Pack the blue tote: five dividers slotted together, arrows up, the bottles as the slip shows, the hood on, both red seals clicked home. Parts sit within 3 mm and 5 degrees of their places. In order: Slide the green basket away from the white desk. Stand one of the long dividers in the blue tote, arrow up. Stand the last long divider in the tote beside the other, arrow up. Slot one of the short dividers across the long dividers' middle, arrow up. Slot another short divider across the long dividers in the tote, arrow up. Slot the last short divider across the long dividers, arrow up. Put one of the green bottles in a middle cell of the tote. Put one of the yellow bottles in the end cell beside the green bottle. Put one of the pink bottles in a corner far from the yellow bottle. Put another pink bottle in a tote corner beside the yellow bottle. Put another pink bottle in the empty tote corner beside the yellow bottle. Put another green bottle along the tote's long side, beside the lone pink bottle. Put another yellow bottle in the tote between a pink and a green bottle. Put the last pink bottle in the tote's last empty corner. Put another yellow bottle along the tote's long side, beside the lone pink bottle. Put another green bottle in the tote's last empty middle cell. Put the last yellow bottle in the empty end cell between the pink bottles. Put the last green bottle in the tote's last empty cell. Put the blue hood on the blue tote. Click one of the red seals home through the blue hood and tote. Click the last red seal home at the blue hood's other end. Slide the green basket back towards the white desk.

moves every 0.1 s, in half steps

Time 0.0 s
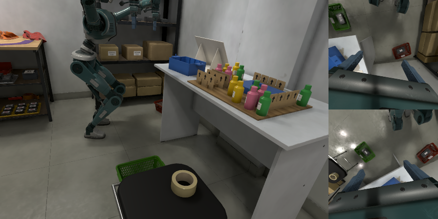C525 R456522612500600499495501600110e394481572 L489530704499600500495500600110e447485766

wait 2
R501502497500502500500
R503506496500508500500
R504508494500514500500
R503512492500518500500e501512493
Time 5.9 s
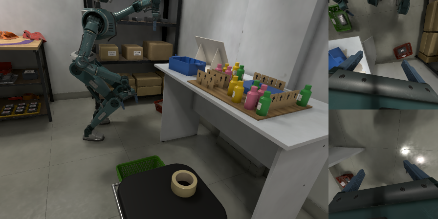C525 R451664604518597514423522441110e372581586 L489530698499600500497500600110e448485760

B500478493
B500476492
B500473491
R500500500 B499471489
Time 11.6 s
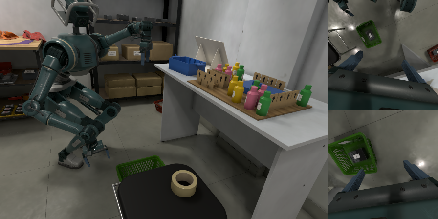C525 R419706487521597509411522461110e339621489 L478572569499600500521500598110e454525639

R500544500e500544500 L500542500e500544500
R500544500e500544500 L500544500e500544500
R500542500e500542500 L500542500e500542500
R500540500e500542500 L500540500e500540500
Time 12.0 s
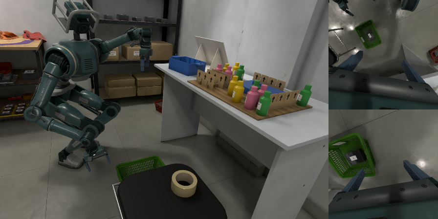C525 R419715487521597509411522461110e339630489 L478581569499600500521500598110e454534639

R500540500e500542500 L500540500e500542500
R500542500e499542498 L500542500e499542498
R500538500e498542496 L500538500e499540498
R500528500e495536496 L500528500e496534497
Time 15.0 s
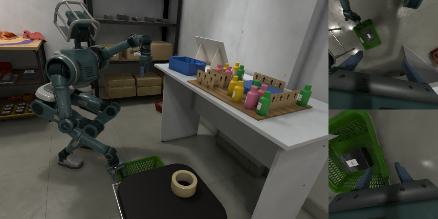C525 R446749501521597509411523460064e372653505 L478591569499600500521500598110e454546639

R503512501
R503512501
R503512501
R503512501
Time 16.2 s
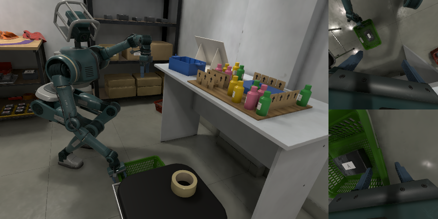C525 R448756502521597509411523460064e380653508 L478591569499600500521500598110e454546639

R501512502
R500508500
hold
hold
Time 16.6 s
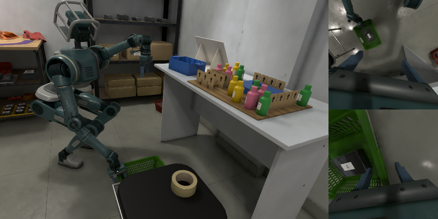C525 R448757502521597509411523460064e382653509 L478591569499600500521500598110e454546639

R500500500500500500460
R500500500500500500460
R500500500500500500460
R500500500500502500460
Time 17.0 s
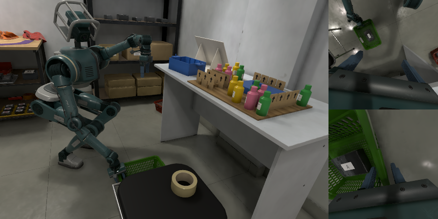C525 R448757502521597509411523460038e382653509 L478591569499600500521500598110e454546639

R500500500500500500460
R498500501500500500467
hold
R500502500
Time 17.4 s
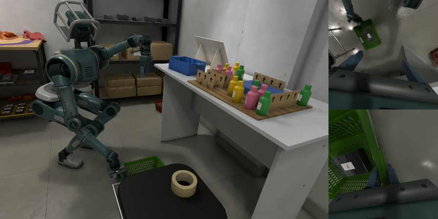C525 R448757502521597509411523460023e382653509 L478591569499600500521500598110e454546639

hold
hold
R500500500
R497500499
R494500496
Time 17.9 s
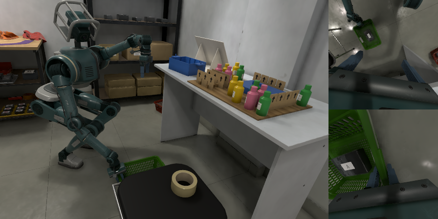C525 R447757502521597509411522460023e382653509 L478591569499600500521500598110e454546639

R491500496
R488500495
R488500495
R488500495
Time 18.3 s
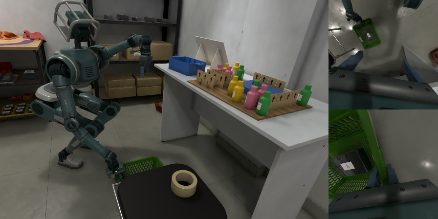C525 R445757501521597509411522461023e379653508 L478591569499600500521500598110e454546639

hold
hold
hold
R477500490
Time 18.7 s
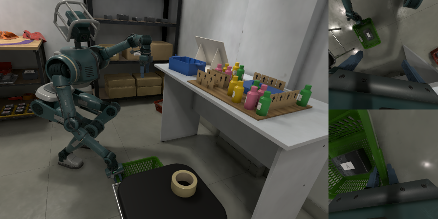C525 R444757500521597509411522460023e378653508 L478591569499600500521500598110e454546639

R452498477
R432498468
R426498466
R421498464
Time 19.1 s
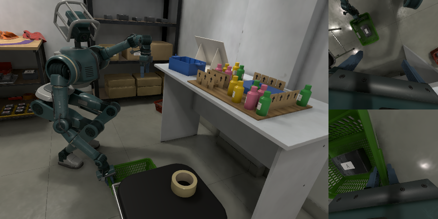C525 R430757494521597509411523461023e366653503 L479591569499600500521500598110e454546639

R421500464
R421500464
R421498464e438488485
R421498464
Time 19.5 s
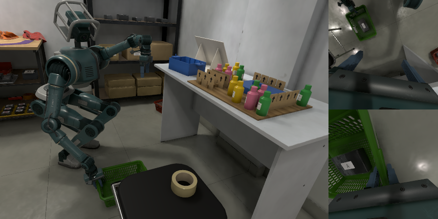C525 R413757487521597510411523461023e352651498 L479591569499600500521500598110e454546639

R421500464
R420500462
R419500465
R420498467
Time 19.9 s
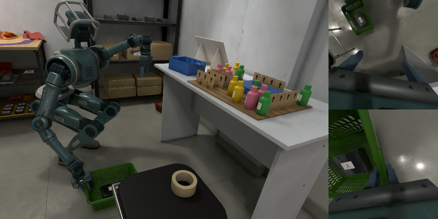C525 R396757479521597510411523460023e342647495 L479591569499600500521500598110e454546639

R421498464
R421500464
R419500465
R419500465
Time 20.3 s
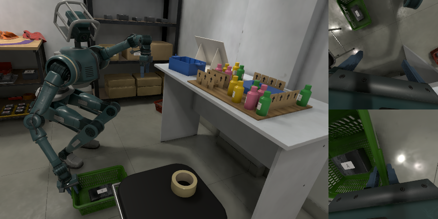C525 R380757472521597510411523460023e334643492 L478591569499600500521500598110e454546639

R419498465
R419498465
R419500465
R419500465
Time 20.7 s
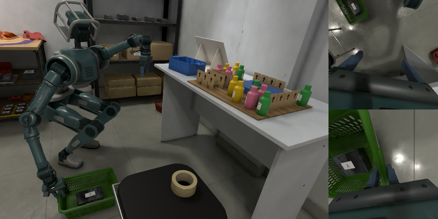C525 R363757464521597510411523461023e329640492 L478591569499600500521500598110e454546639

R420500467
R429500471498500501500
R445500476498500501540
R468500485498500501540
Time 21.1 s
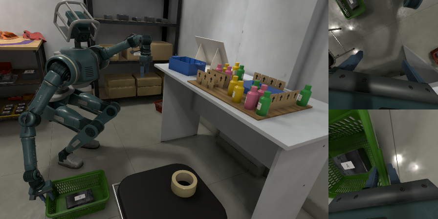C525 R350757458521597510411523461032e328640493 L478591569499600500521500598110e454546639

R487500493498500501540
R497500499500500500534
hold
hold
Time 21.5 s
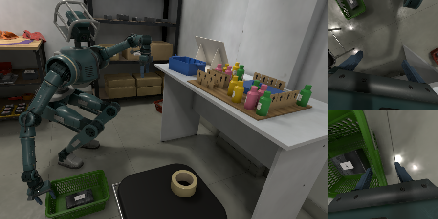C525 R349757458521597510411523461068e328640493 L478591569499600500521500598110e454546639

hold
hold
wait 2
L500498500
R500494500e500496504 L500492500e500492500
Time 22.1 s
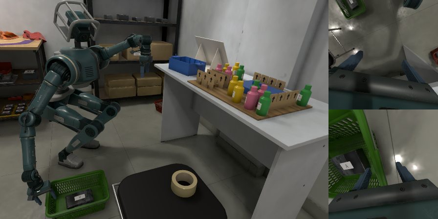C525 R349757458521597510411523461070e328640493 L479591569499600500521500598110e454546639

R500486500e500486504 L500484500e500484500
R501478502e501476502 L500478500e500476500
R501470502e502470499 L500472500e500470500
R500462500e500462500 L500464500e500464500
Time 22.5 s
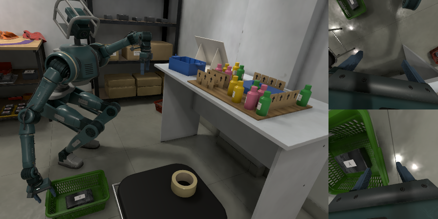C525 R349751458521597510411523461070e328636493 L479585569499600500521500598110e453541639

R500456500e496456500 L500456500e500458500
R500450500e488450499 L500450500e499456498
R500448500e487450497 L500448500e499456498
R499452498e493452499 L500452500e499456498
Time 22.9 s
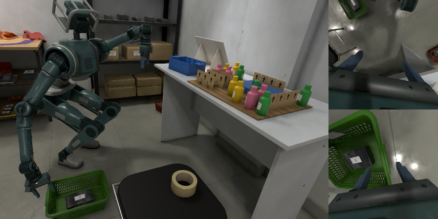C525 R349742458521597510411523461070e326626493 L478576569499600500521500598110e453532639

R500458500e499456498 L500458500e500458500
R502458499e500458500 L500458500e500458500
R502458499e500458500 L500458500e500458500
R500460500e503460501 L500460500e500458500
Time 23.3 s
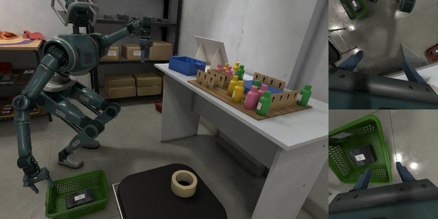C525 R349732458521597510411523461070e326617493 L478566569499600500521500598110e453523639

R500460500e500458500 L500460500e500458500
R501460502e500460500 L500460500e500460500
R500460500e501460502 L500460500e500460500
R500460500e503460501 L500460500e502460499
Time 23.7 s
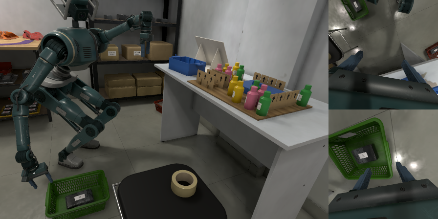C525 R349724458521597510411523461070e326608493 L478558569499600500521500598110e453515639

R500458500e500456500 L500458500e500458500
R500458500e500456500 L500458500e500458500
R500458500e501458502 L500458500e500458500
R500460500e503460501 L500460500e500458500
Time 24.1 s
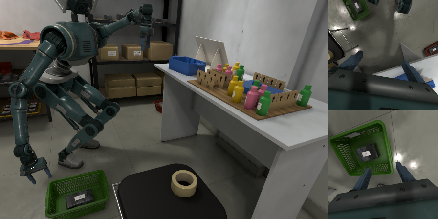C525 R349715458521597510411523461070e326600493 L478549569499600500521500598110e453506639

R500460500e503460501 L500460500e500458500
R500456500e497456499 L500456500e500458500
R500456500e498456501 L500456500e500458500
R500460500e503460501 L500460500e500458500
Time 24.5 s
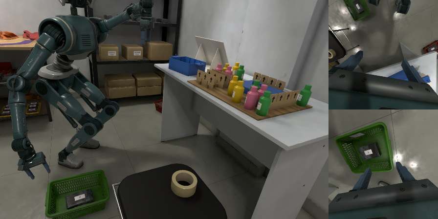C525 R349706458521597509411523461070e326591493 L478540569499600500521500598110e453497639

R500460500e500458500 L500458500e500458500
R500458500e499458498 L500458500e500460500
R499456498e497456499 L500458500e500458500
R500460500e503460501 L500462500e500458500
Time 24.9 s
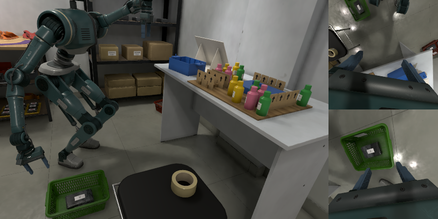C525 R349697458521597510411523461070e326582493 L479531569499600500521500598110e453488639

R500460500e503460501 L500460500e500458500
R501460502e503460501 L500458500e500458500
R500458500e498458501 L500456500e500458500
R500460500e500460500 L500460500e500460500
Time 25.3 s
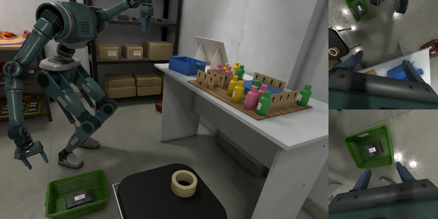C525 R349689458521597510411523461070e326573493 L478522569499600500521500598110e453480639

R500460500e500460500 L500460500e500460500
R500458500e500458500 L500460500e500460500
R500458500e500458500 L500458500e500458500
R500460500e500458500 L500458500e500458500
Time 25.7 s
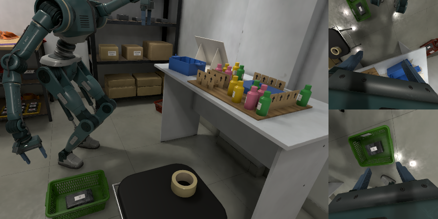C525 R349680458521597510411523461070e326565493 L478514569499600500521500598110e453471639

R500462500e503462501 L500462500e500460500
R500466500e510466502 L500468500e503462501
R500474500e517474503 L500476500e503468501
R500482500e513482503 L500482500e503478501
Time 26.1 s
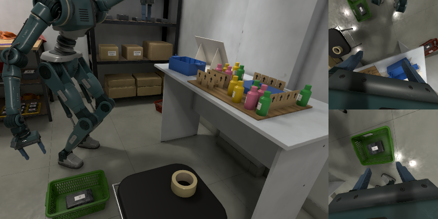C525 R349673458521597509411523461070e328558493 L478507569499600500521500598110e454463639

Re503490501 L500490500e500490500
hold
hold
hold
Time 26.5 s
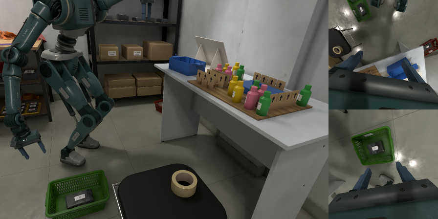C525 R349673458521597510411523461070e328557493 L478507569499600500521500598110e454462639

R525476501499486503466 L504498516500484500500
R555454503499472503500 L508498534500466500500
R582434507497460504500 L512498550500452500500
R591426512499454503500e490444446 L512498554500444500500
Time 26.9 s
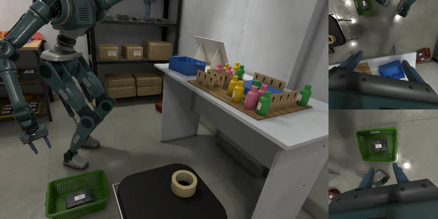C525 R362663459516598512421520442047e324549487 L480507577499600500495500600110e453461645

R599420512499450503500e506448445 L514498558498440501500
R598420511499448503500 L514498558498440501500
R599422510496448502500 L515498560500440500500
R599422510496450502500 L512498559500440500500
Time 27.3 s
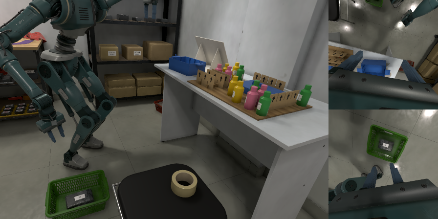C525 R379648462510598514443517419036e328539475 L483506587499600499458500591110e452460656

R599422510498450501500 L513500561500440500500e484492548
R598420508498448501500 L515498560500442500500e483490545
R598420508498448501500 L514498558500442500500
R598420508496450502500 L514498558500440500500
